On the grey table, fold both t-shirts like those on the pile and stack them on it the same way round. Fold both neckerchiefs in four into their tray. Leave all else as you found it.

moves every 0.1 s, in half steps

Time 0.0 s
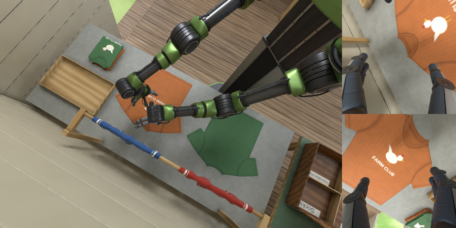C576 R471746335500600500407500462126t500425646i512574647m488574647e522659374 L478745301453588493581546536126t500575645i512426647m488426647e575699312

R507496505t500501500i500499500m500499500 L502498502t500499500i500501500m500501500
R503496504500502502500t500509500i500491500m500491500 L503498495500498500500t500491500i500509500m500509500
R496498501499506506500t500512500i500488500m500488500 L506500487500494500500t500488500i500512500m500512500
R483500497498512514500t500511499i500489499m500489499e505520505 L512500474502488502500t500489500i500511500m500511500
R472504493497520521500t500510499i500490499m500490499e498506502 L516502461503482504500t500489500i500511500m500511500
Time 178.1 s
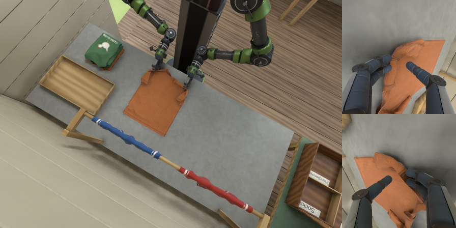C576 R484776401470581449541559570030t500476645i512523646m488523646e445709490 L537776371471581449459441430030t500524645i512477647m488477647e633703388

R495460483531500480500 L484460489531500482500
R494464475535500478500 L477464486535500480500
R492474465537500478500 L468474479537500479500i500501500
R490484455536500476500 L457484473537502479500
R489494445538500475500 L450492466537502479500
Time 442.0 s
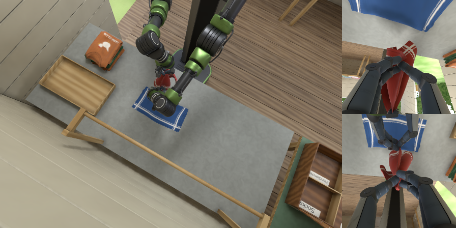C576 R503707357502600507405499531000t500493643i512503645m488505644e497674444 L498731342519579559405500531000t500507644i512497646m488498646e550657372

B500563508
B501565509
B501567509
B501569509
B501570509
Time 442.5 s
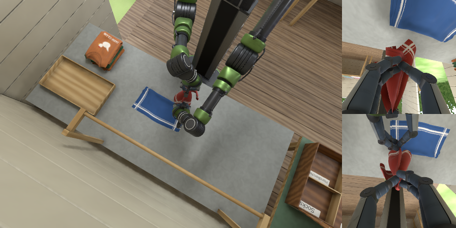C576 R534707334501600507404499528000t500493643i512503645m488505644e524674421 L530731319517579559404500528000t500507644i512497646m488498646e580657351

B501570510
B501570510
B501570509
B501569509
B501568509
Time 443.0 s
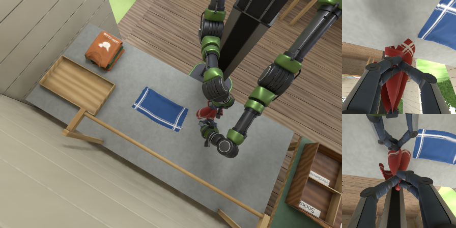C576 R565707314501600507403499525000t500493643i512503645m488505644e555674398 L560731298515579560403499525000t500507644i512497646m488498646e613657330

B501566509
B501564509
B500561508
B500559508
B501556507
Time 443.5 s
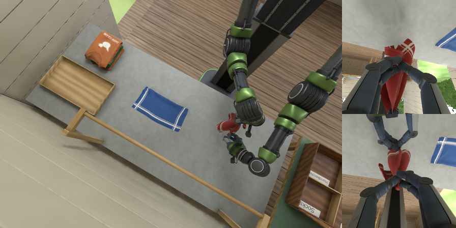C576 R598707292501600507402499522000t500493643i512503645m488505644e583674378 L595731276513579560402499522000t500507644i512497646m488498646e643657311

B501552507
B501548507
B501544506
B501540505
B500536505
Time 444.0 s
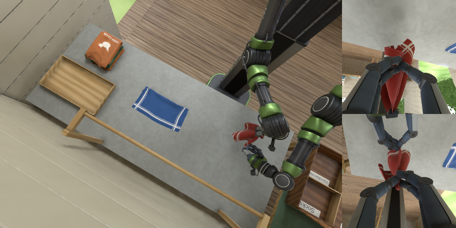C576 R621707279501600507402499520000t500493643i512503645m488505644e604674363 L617731263512579561402499520000t500507644i512497646m488498646e666657298

B500531505
B501526503
B501520502
B500515502
B500509502
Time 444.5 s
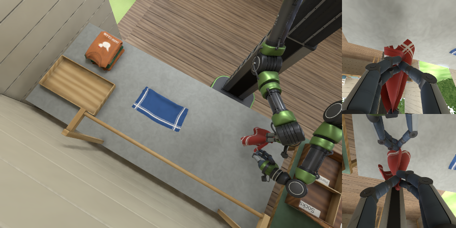C576 R632707272500600507402499519000t500493643i512503645m488505644e616674356 L629731256511579561402499519000t500507644i512497646m488498646e678657292

hold
hold
hold
L501496506
hold
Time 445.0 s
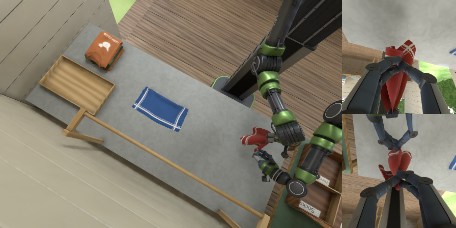C576 R632707273501600507402499519000t500493643i512503645m488505644e617674355 L628731257511579560402500519000t500507644i512497646m488498646e679657291

hold
hold
hold
hold
hold
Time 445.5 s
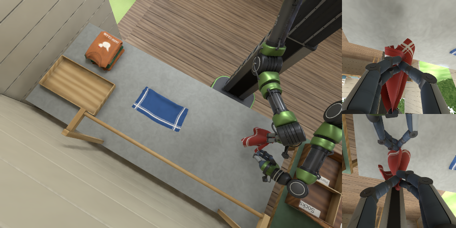C576 R632707272501600507402499519000t500493643i512503645m488505644e617674355 L629731256511579561402500519000t500507644i512497646m488498646e679658292

hold
hold
hold
hold
hold
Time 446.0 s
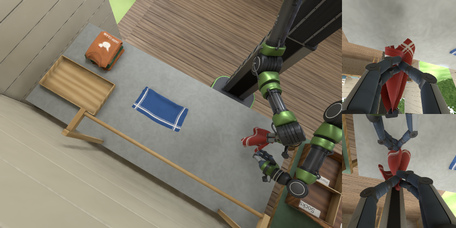C576 R632707272501600507402499519000t500493643i512503645m488505644e617674355 L629731256511579561402500519000t500507644i512497646m488498646e679658292

hold
hold
hold
hold
hold
hold
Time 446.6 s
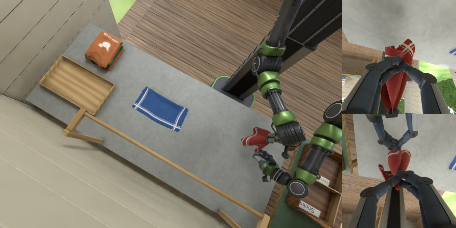C576 R632707272501600507402499519000t500493643i512503645m488505644e617674355 L629731256511579560402500519000t500507644i512497646m488498646e679658292

hold
hold
R496498503498502500500 L496496499496502501500
R492498501496504501500 L490492490492504501500
R488498500494506501500 L480486479486506502500
R484500499492508501500 L473478472482508503500
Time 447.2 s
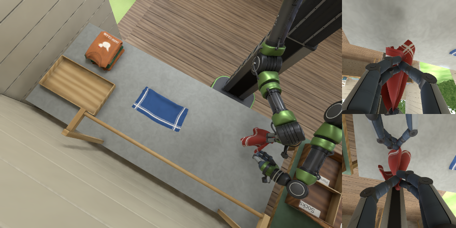C576 R631707272500600506402499520000t500493643i512503645m488505644e616674356 L628730255512580559402500520000t500507644i512497646m488498646e678656291

R481502497490508502500 L466472467479508506500
R479502497488510502500 L462466466475510506500
R477502498488512502500 L460460466473512507500
R478504500486512502500 L460456470471512507500
R478506500486512502500 L461454476471512507500
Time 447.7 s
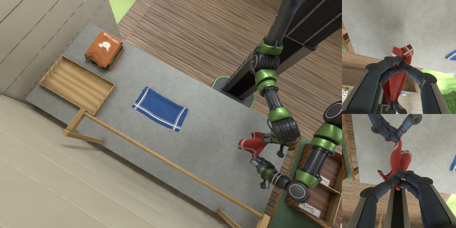C576 R627708271499600499404500527000t500493643i512503645m488505644e615676359 L621724247512589544404500527000t500507644i512497646m488498646e675654290

R478506500487512504500 L464452480469512509500
R480506499487512504500 L465448484469512509500
R480508499487512504500 L465444488469512511500
R482508499487512504500 L466444494471512511500
R482508499487510504500 L469444495473510511500
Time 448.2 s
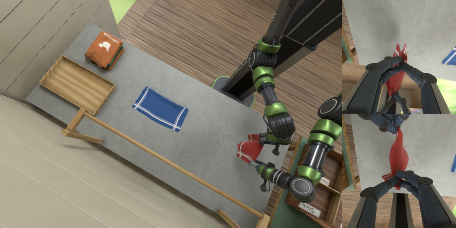C576 R623709270497599490406500534000t500493643i512503645m488505644e615679364 L613715243509597524406500535000t500507644i512497646m488498646e674658295

R486506500490510504500 L473452498477508508500
R490504502492506503500 L480460501483506505500
R494502503 L486474502489504504500
L494486503
R501502504498502500500
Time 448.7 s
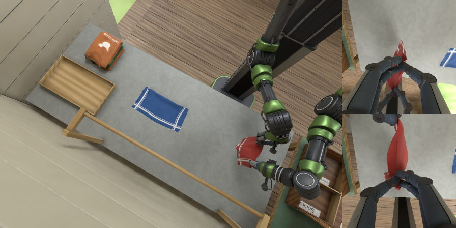C576 R621710269494599485408500538000t500493643i512503645m488505644e615680367 L609708242506599513408500539000t500507644i512497646m488498646e673661298

hold
hold
hold
R501498504
hold
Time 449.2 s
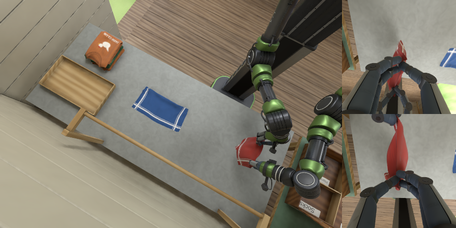C576 R621711269494599485408500539000t500493643i512503645m488505644e615681367 L609708242505599513408500539000t500507644i512497646m488498646e673661299

R501500504t500517491i500485492m500487494
R503500506t500506496i500497497m500497498
R505498505502498500500t500491501i500512500m500511501
R505496507t500484503i500515501m500518502
R505494507t500482503i500520502m500518502
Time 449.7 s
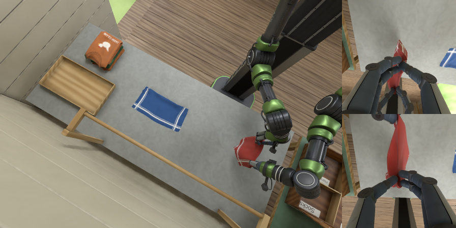C576 R621711270494599485408500539010t500486644i512511645m488513645e615681367 L609708242505599512408500539000t500507644i512497646m488498646e673661299

R505492505t500489502i500513502m500510502
Rt500496501i500507501
R503494504i500502500m500501500
Rt500501500
hold
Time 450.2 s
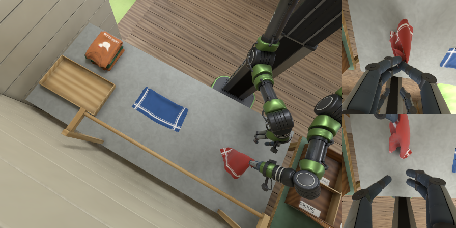C576 R622710270494599486408500538031t500475646i512523647m488523647e615681367 L609708242505599513408500539000t500507644i512497646m488498646e673661299

R501498504
hold
hold
hold
hold
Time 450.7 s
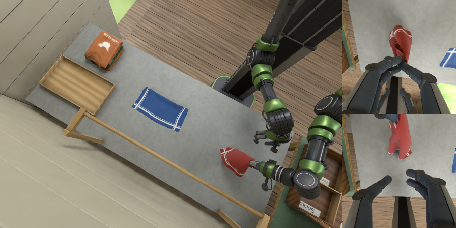C576 R622710270494599486408500538031t500476646i512523646m488523647e615681367 L609708242505599513408500539000t500507644i512497646m488498646e673661299

R503498504
hold
hold
hold
hold
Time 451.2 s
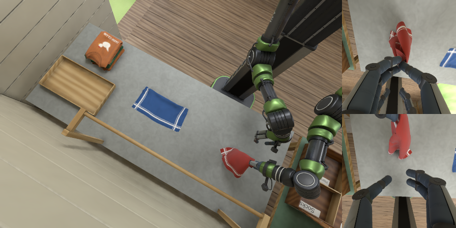C576 R622710270494599486408500538031t500476646i512523646m488523647e615681368 L609708242505599513408500539000t500507644i512497646m488498646e673661299

R500498502
R501496504 L500496502
R500490510500502502500 L498490498498502500500
R499482520500504502500 L493480493498504500500
R494474536499506504500 L486468488494506501500
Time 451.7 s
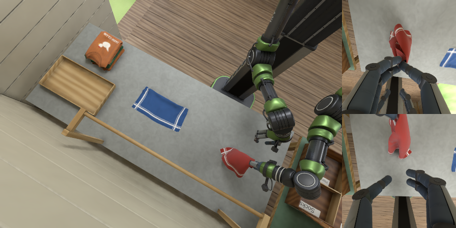C576 R622708271493599486408499539031t500476646i512523646m488523647e615681368 L609707242505599512408500539000t500507644i512497646m488498646e673660298

R488470547499508504500 L482458487492508501500
R475476555498508500500 L480450487489508504500
R459486558497506494500 L478444490485508507500
R445498558498506490500 L481442493483508509500
R435504560498504488500 L481442497482510511500
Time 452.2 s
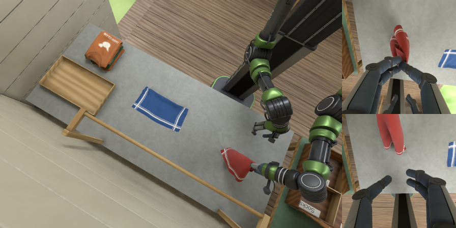C576 R617705280494599485410501543031t500476646i512523646m488523647e614684376 L605698238503600505410501544000t500507644i512497646m488498646e671657297

R427510559498504486500 L486444498482510511500
R424512556498504486500 L488446502482510511500
R424516552496504487500 L492448503482508511500
R425518547496504489500 L495450507482506511500
R424522541494504489500 L497452507482504511500
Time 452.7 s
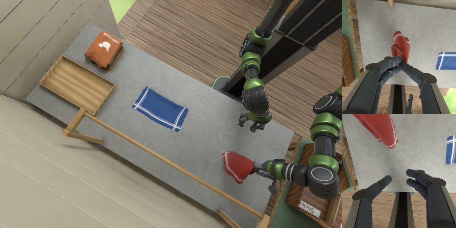C576 R602707290502598483411510545031t500476646i512523646m488523647e610687384 L603688238496600492413500549000t500507644i512497646m488498646e671660299

R425524537494504489500 L497456507481504509500
R426528531494504489500 L497460507483504509500
R431528526494504491500 L499464506485504509500
R443524520495504493500 L499470506487502506500
R456520514 L501478504491502506500
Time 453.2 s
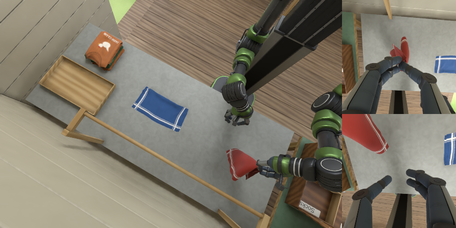C576 R589713296509597479414518547031t500476646i512523646m488523647e607688389 L602681238489598482414500551000t500507644i512497646m488498646e672662302

R473512509
R487506504500500498500
hold
hold
hold
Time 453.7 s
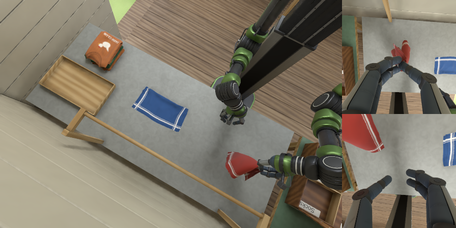C576 R585714296510597478414520547031t500476646i512523646m488523647e606688389 L602680238488597480414500552000t500507644i512497646m488498646e672663302

hold
hold
hold
hold
hold
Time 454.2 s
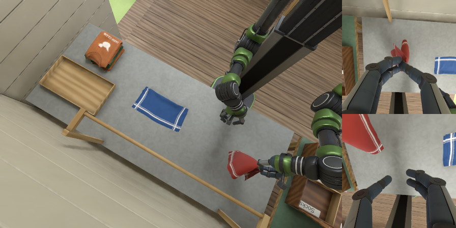C576 R585714296510597478414520547031t500476646i512523646m488523647e606688389 L602680239488597480414500552000t500507644i512497646m488498646e672663302

hold
L504498501
R504498501
hold
hold
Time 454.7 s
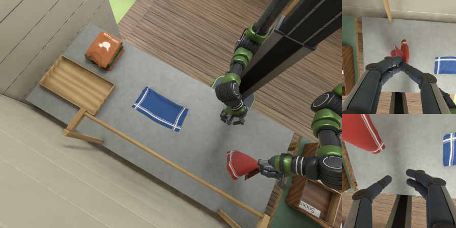C576 R585714296510597478414520547031t500476646i512523646m488523647e606688389 L602680238488597480414500552000t500507644i512497646m488498646e672663302

hold
hold
hold
R500500502
hold
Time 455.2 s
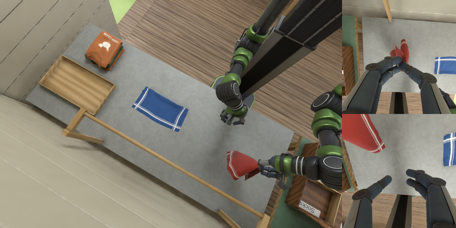C576 R585714296510597478414520547031t500476646i512523646m488523647e606688389 L602680238488597480414500552000t500507644i512497646m488498646e672663302

hold
hold
hold
R502498502
hold
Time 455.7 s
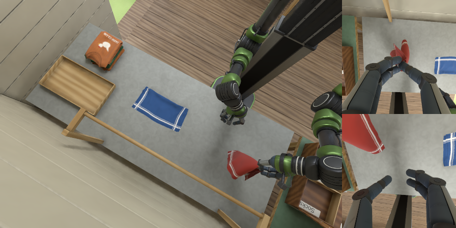C576 R585714296510597478414520547031t500476646i512523646m488523647e606688389 L602680238488597480414500552000t500507644i512497646m488498646e672663302

hold
hold
hold
hold
hold
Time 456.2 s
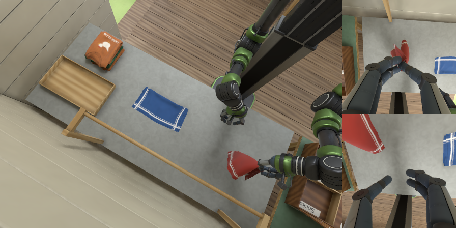C576 R585714296510597478414520547031t500476646i512523646m488523647e606688389 L602680238488597480414500552000t500507644i512497646m488498646e672663302

hold
hold
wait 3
R499498504 L496498513498500500500
R495498507 L490498522
R488500512 L480498540
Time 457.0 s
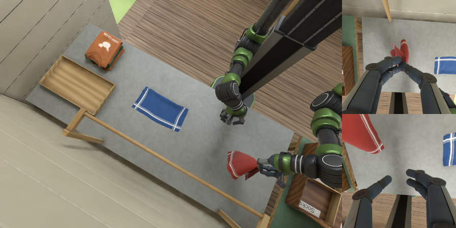C576 R585714297510597478414520547031t500476646i512523646m488523647e606688389 L601680240488597479414500552000t500507644i512497646m488498646e672663303

R483500519 L472496551498500500500
R476502526 L464496565498500502500
R471502531 L460496572
R467504534 L460498574498500502500
R466506538 L460498574496500503500
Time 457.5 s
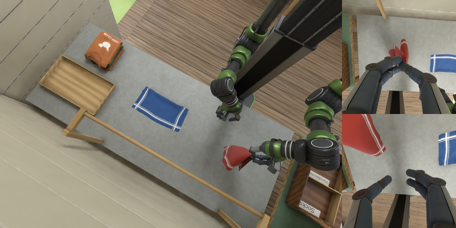C576 R580715301510597478414520547031t500476646i512523646m488523647e606688391 L595679250487597478414500551000t500507644i512497646m488498646e670666309

R464508541 L462498573
R463508543 L466500573
R461510545 L465498571498500502500
R457510548 L467500570
R450512553 L467508570
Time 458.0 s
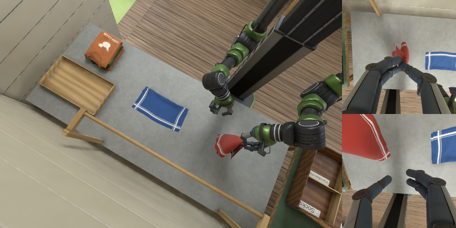C576 R572717310511597478414520547031t500476646i512523646m488523647e605689394 L586679265486596477414500551000t500507644i512497645m488498646e668669316

R445514560 L470520572498500500500
R446518562 L471534570
R451522559 L480544560
R469524544 L497548539502500502500
R484524527502500502500 L515548516505500503500
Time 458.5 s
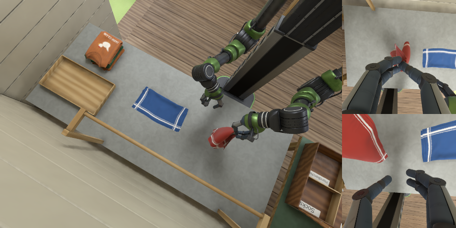C576 R562721320511597478414520547031t500476646i512523646m488523647e604689397 L582686276486596476414500551000t500507644i512497645m488498646e668673323

R498524514505500503500 L539546493507500505500
R505524507507500503500 L557546476507500507500
R507526505507500503500 L571546466509500507500
R507526503 L575546463
R507526503504498501500 L573546463507500505500
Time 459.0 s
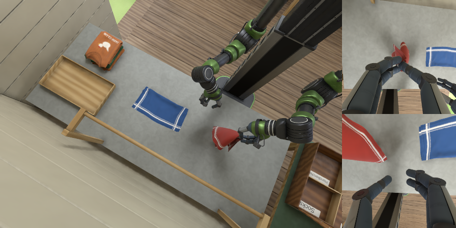C576 R562726321509598481414518548031t500476646i512523646m488523647e605689398 L592696272482597481414494551000t500507644i512497646m488498646e677678324

R507526503504498501500 L567548464507500505500
R510526500504498501500 L563548465507500505500
R516526497504500501500 L561550465507500505500
R521526492504500501500 L559552468507500505500
R525528492504500501500 L557552468505500505500
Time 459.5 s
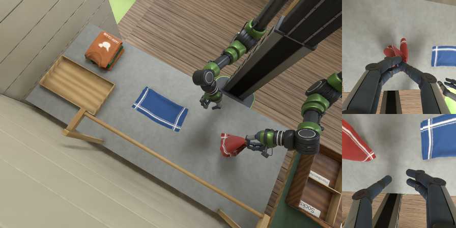C576 R564731321509598484414516548031t500476646i512523646m488523647e606689398 L604705265479597486415489551000t500507644i512497646m488498646e685681324

R527526491504500501500 L557554468505500505500
R527526491 L557554468505500505500
R523524492502500502500 L555556468507500505500
R521522492502500502500 L552552471507500505500
R513514496502500502500 L537540481
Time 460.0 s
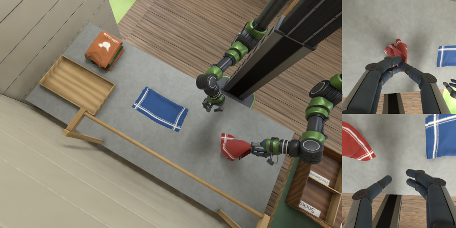C576 R569736319508599486413514548031t500476646i512523646m488523647e608689398 L614716259476596490415484550000t500507644i512497646m488498646e692683324

L523522490
hold
hold
hold
hold
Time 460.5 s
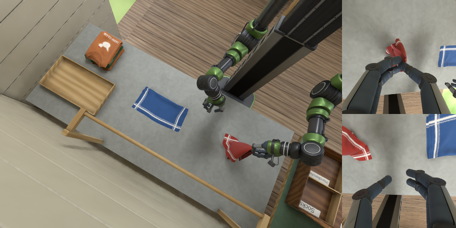C576 R569737319508599487413513548031t500476646i512523646m488523647e608689399 L616718258475596490415483550000t500507644i512497646m488498646e693683324

R502500502 L504500499
R504504499 L517516493498500502500
R508508499502500500500 L532534484
R510510498502500502500 L545550480496500503500
R510512498 L551556477496500503500
